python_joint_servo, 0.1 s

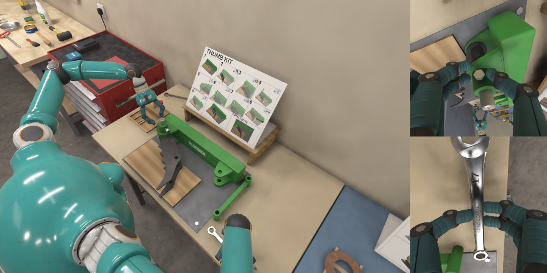R joints 36 115 -46 129 97 -60 -144, 290 -425 30, 1 0 -100, -100 5 -1, 12, tips 0 -16 129, 12 13 130, -12 13 130. L joints 93 75 -74 102 -63 69 20, 473 179 137, 0 -42 -91, 92 -36 17, 23, tips 0 20 146, 12 -19 147, -12 -20 146. Torso joints 472. Base. Camera 63 -511 900, 48 45 -75, 68 -73 0
right.servo_j([0.624, 2.004, -0.796, 2.258, 1.691, -1.045, -2.507])
right.gripper.move(0.012)
right.move_thumb(0.000, -0.016, 0.129)
right.move_index(0.012, 0.013, 0.130)
right.move_middle(-0.012, 0.013, 0.130)
left.servo_j([1.618, 1.305, -1.294, 1.772, -1.096, 1.212, 0.353])
left.gripper.move(0.023)
left.move_thumb(0.000, 0.020, 0.146)
left.move_index(0.012, -0.019, 0.147)
left.move_middle(-0.012, -0.020, 0.146)
torso.move(0.472)
base.move(0.000, 0.000, 0.000)

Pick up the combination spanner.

right.servo_j([0.674, 2.083, -0.759, 2.260, 1.826, -1.084, -2.573])
right.gripper.move(0.000)
right.move_thumb(0.000, -0.012, 0.127)
right.move_index(0.012, 0.010, 0.129)
right.move_middle(-0.012, 0.010, 0.128)
left.servo_j([1.611, 1.298, -1.298, 1.777, -1.106, 1.199, 0.359])
left.move_thumb(0.000, 0.021, 0.146)
